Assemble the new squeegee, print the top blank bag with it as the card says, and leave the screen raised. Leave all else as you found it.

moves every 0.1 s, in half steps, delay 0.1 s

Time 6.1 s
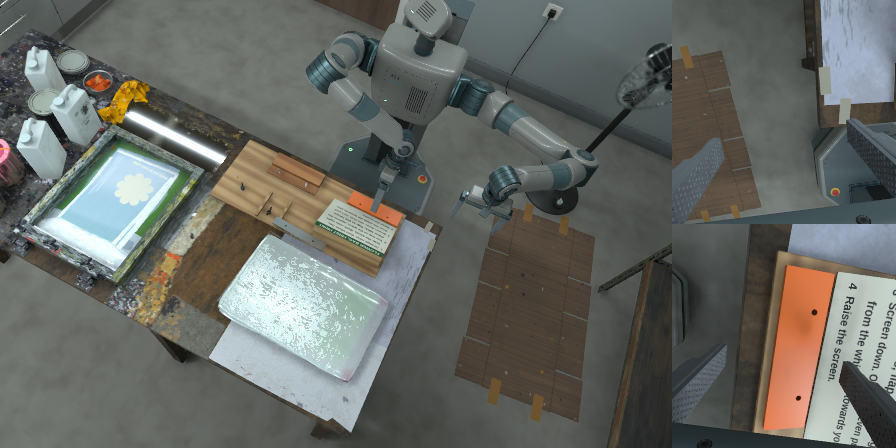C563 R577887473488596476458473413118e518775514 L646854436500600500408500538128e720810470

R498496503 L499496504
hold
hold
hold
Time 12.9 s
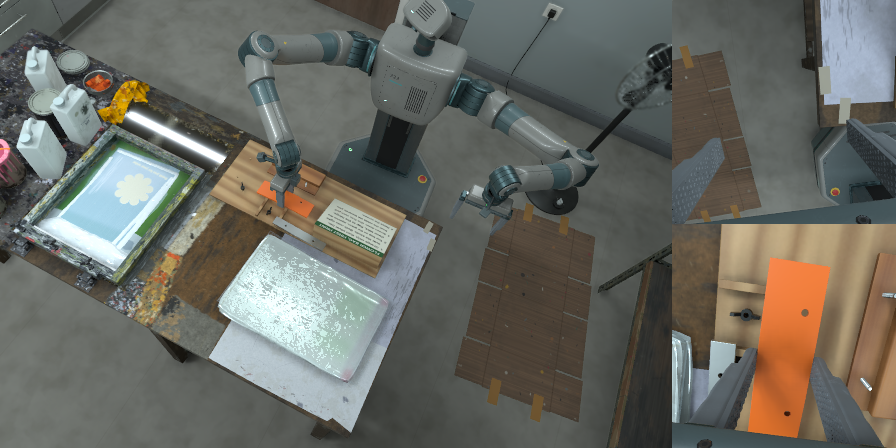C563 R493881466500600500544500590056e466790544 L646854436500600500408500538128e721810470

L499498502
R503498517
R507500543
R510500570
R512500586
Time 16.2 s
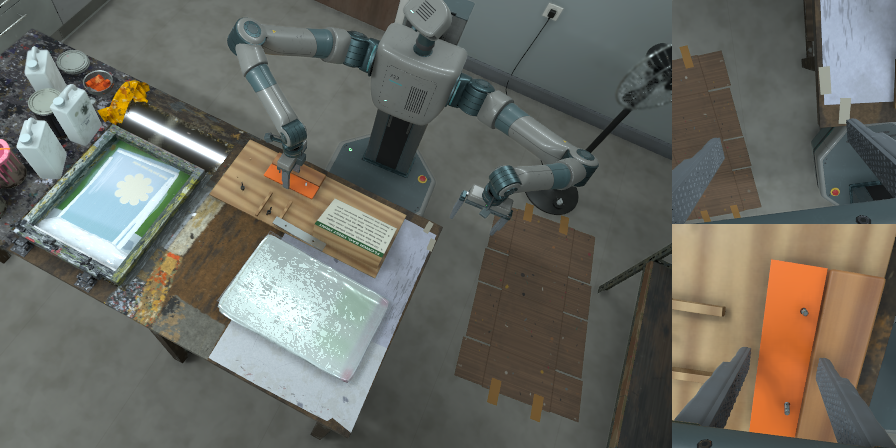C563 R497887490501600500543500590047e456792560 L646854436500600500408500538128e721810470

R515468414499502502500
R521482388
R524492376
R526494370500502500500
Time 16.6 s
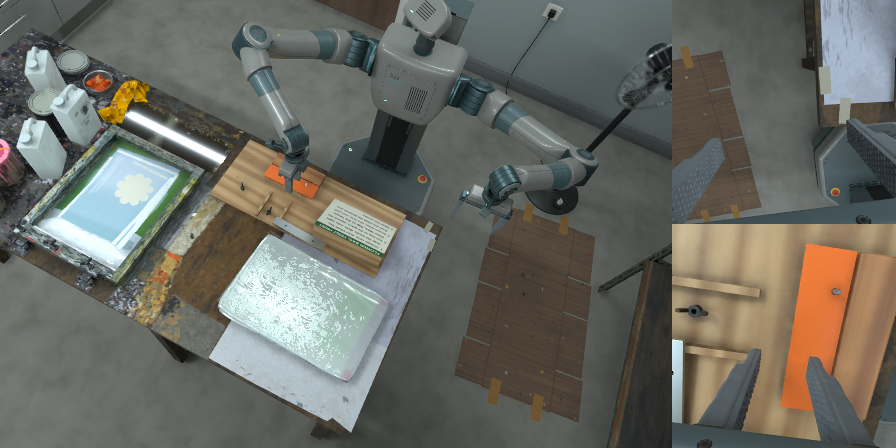C563 R499882475500600500544500590048e464791546 L646854436500600500408500538128e721810470

R526494370
R524494369
R523494370497502501500
R521494377
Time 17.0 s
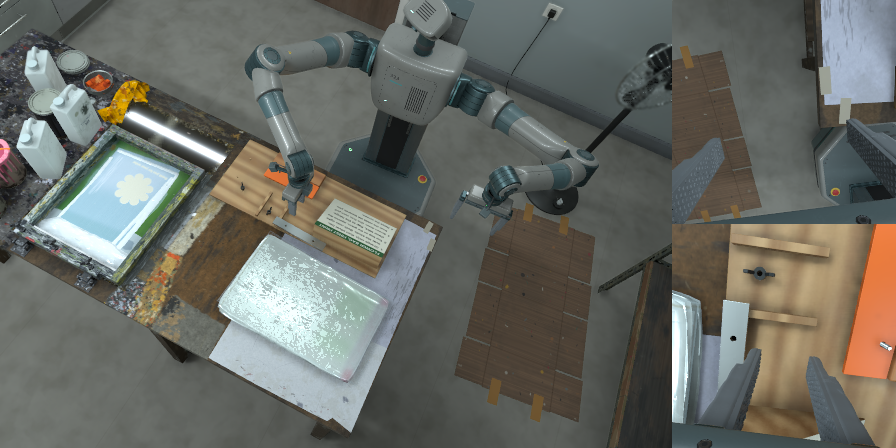C563 R504881452500600501545499589048e477796528 L646854436500600500408500538128e721810470

R515496414
R508498457
hold
hold
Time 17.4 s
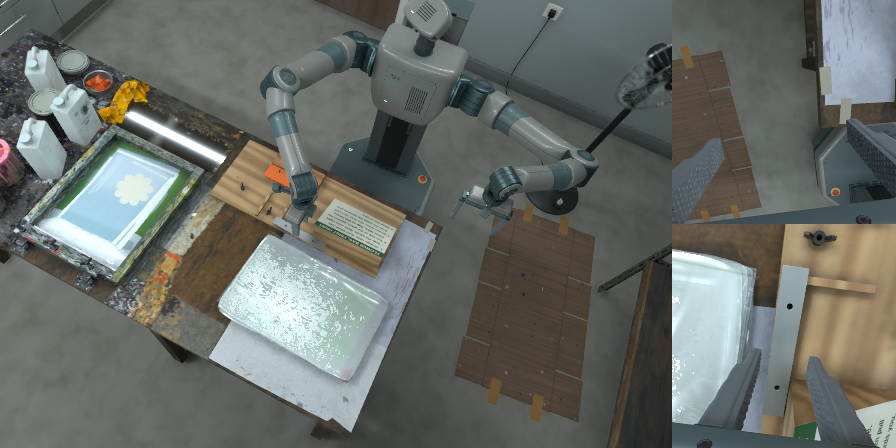C563 R506881438500600501546499589048e484799519 L647854436500600500408500538128e721810470

hold
R499526504503500507494
R499552504507500512500e528518473
R501566506507500512500e526524472
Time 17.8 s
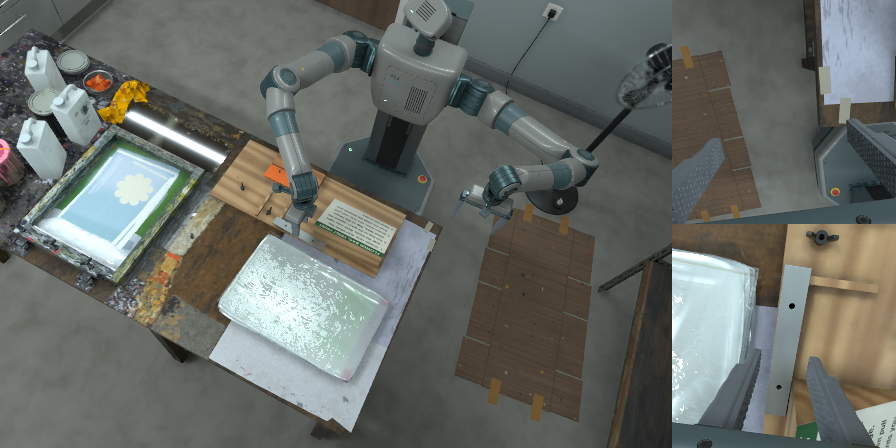C563 R506883438498600501545500589042e486800518 L646854436500600500408500538128e721810470

R499556504
R499538504
R498522503
R499510502
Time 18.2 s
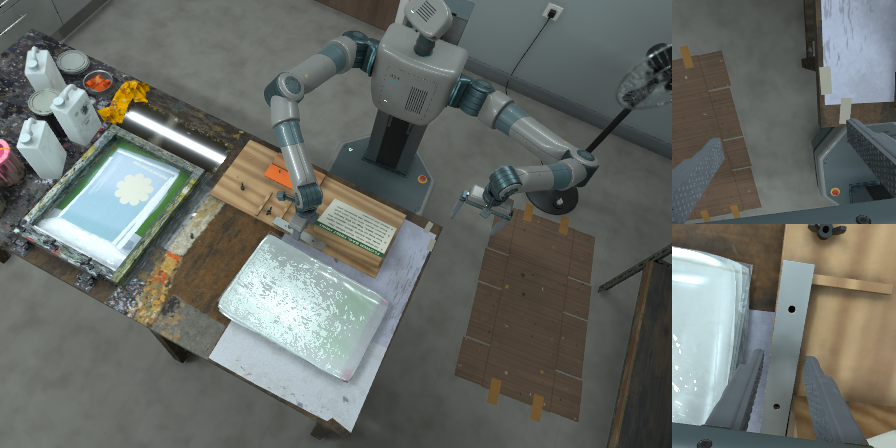C563 R506892438494600503546500589042e487803516 L646854436500600500408500538128e721810470

hold
hold
hold
R499498504500500500479
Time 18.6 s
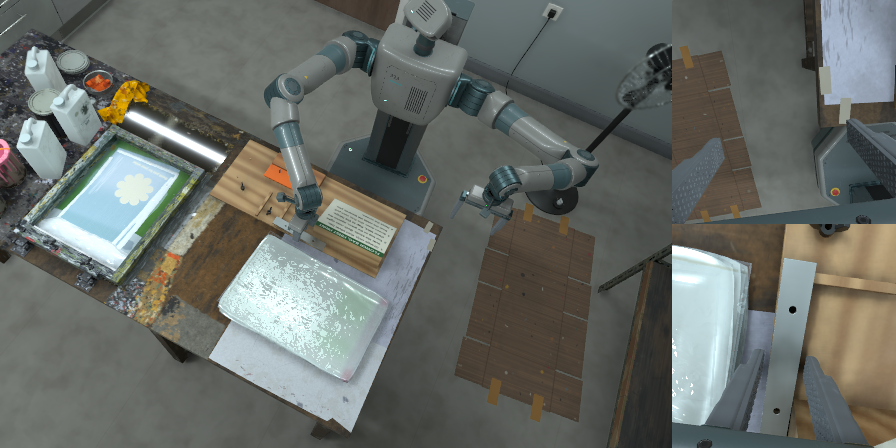C563 R506893438494600503546500589042e487803515 L646854436500600500408500538128e721810470

hold
hold
hold
R497492501498500499500
R497482498496500495500
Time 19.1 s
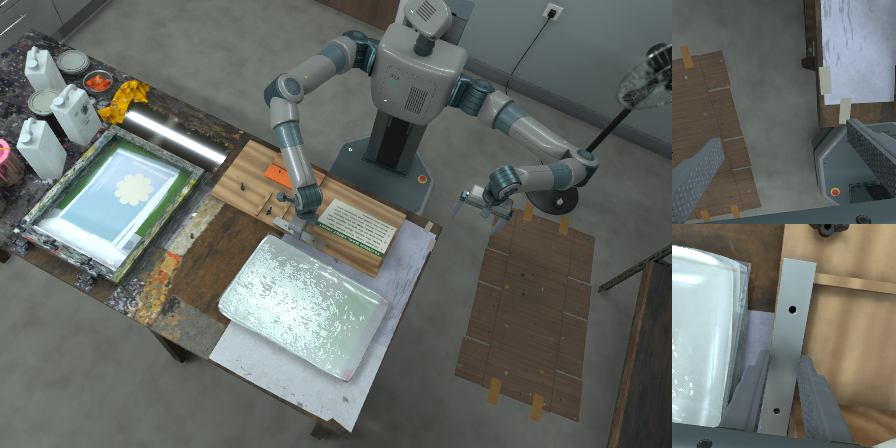C563 R506893438494600503546500589029e487803516 L646854436500600500408500538128e721810470

R476468507496500492500
R439460529496500492500
R410454550
R398456564496500495500
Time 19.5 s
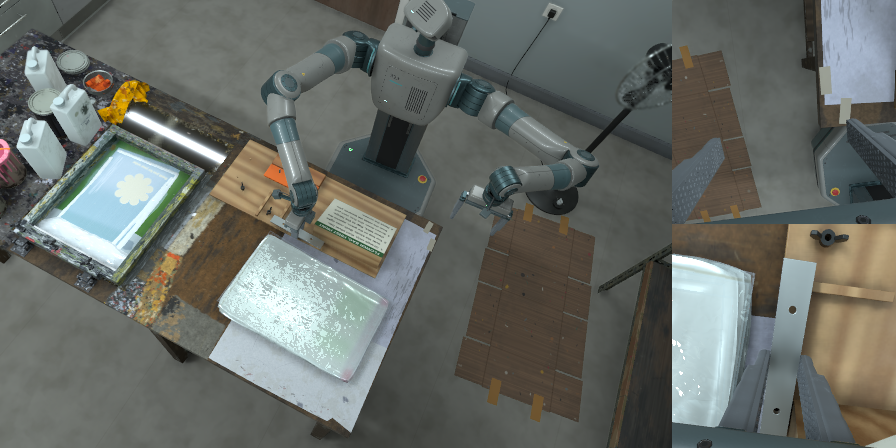C563 R501888440498600501546500589029e480801522 L647854436500600500408500538128e721810470

R421462580
R460474598499498497500
R499482615
R524488628
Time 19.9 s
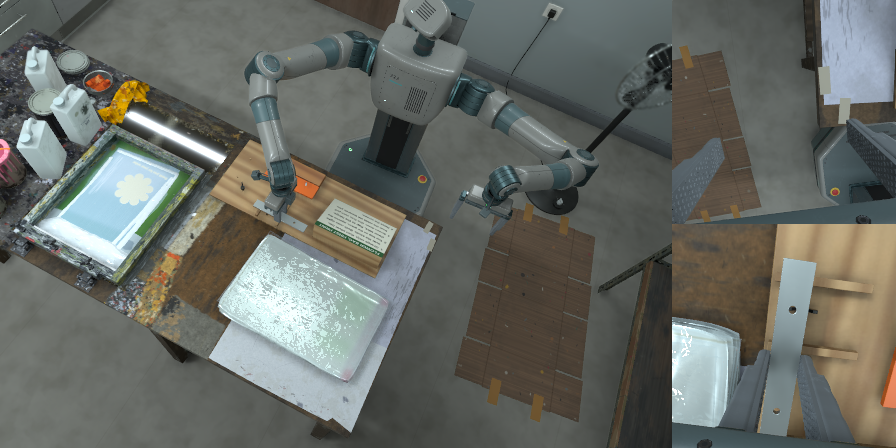C563 R489883454500600499545501589029e467796538 L646854436500600500408500538128e721810470

R529492610501498498500
R520496570
R509498530
hold
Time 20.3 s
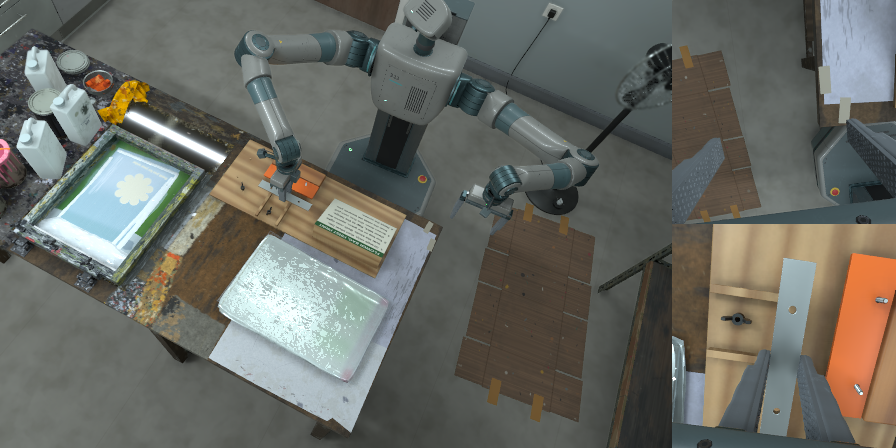C563 R493882470500600499544501590029e462793548 L646854436500600500408500538128e721810470

hold
hold
R507500529
R513502555e487490530
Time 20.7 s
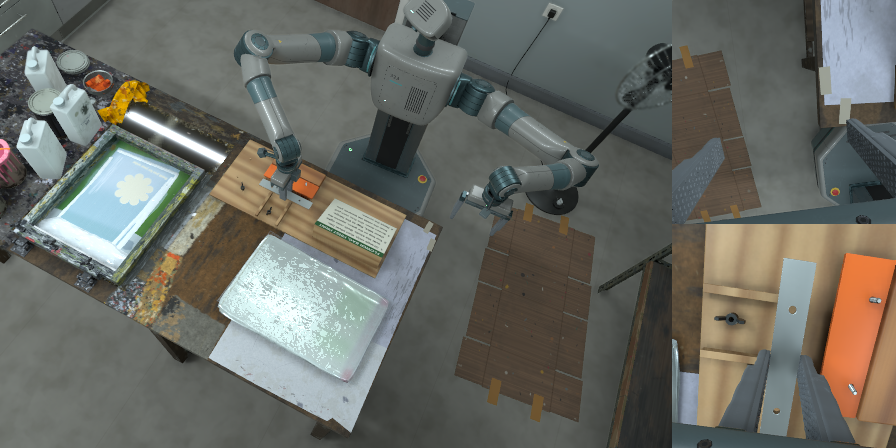C563 R493882470500600500544500590029e461793548 L646854436500600500408500538128e721810470

R519504576
R520504581
R520504581
R519508578
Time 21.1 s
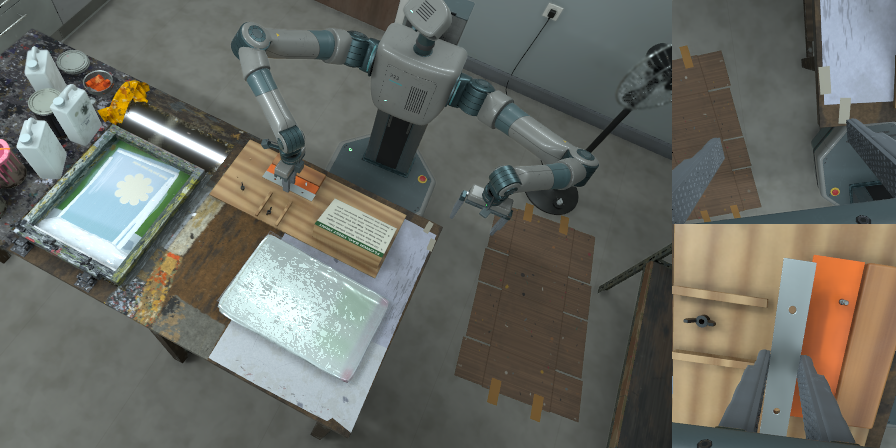C563 R496883482500600499544501590029e458791557 L646854436500600500408500538128e721810470

R516512562
R512518542
R507518522
R502516508
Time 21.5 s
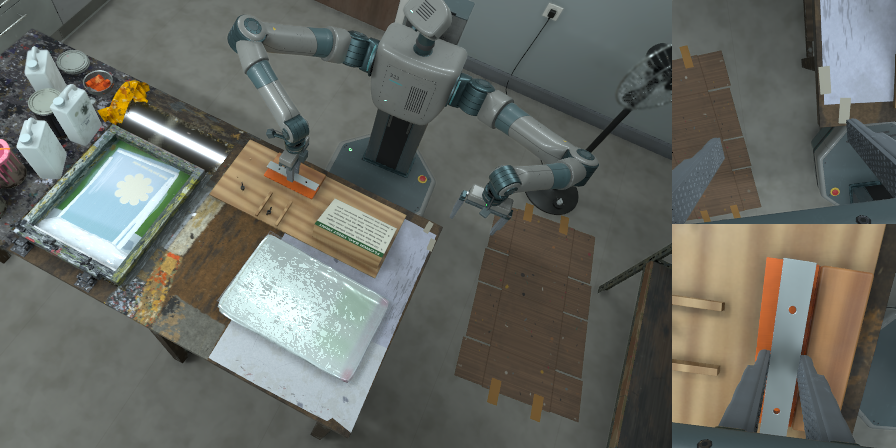C563 R498885492500600499544500590029e455792561 L646854436500600500408500538128e721810470

R499514504
R501512503
R501512503500498500500
R501508503
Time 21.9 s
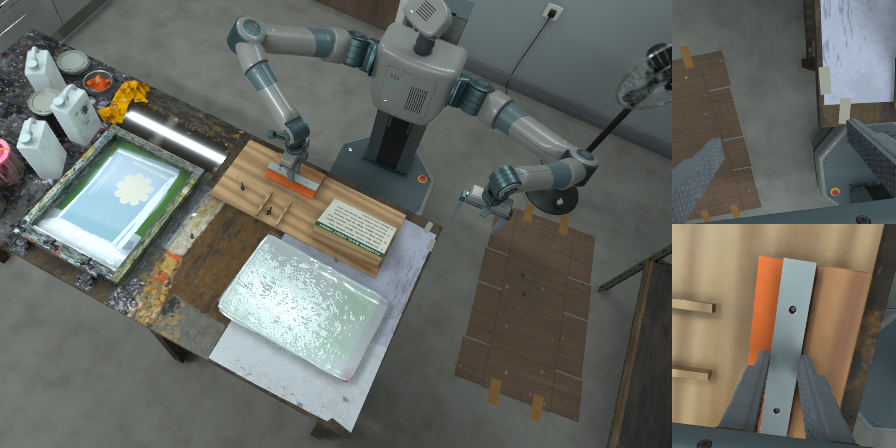C563 R498888493500600500544500590029e455793561 L646854436500600500408500538128e721810470

hold
R500502500
hold
hold
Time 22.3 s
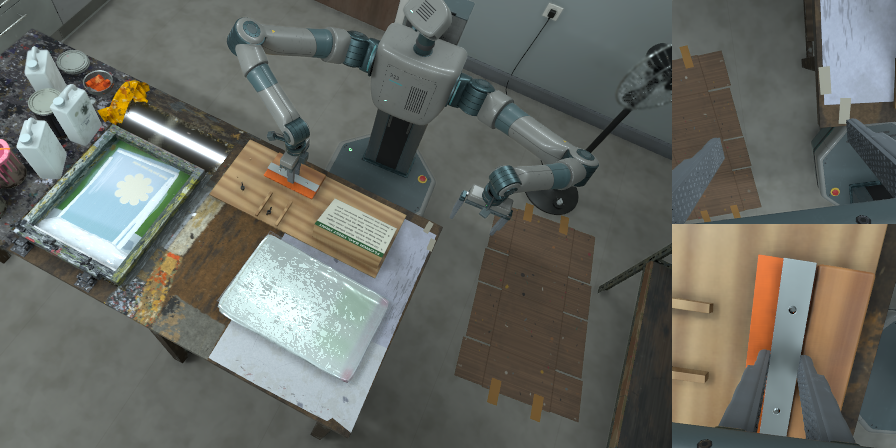C563 R498889493500600500543500590029e455794560 L646854436500600500408500538128e721810470

hold
R501498503500500500514
hold
hold
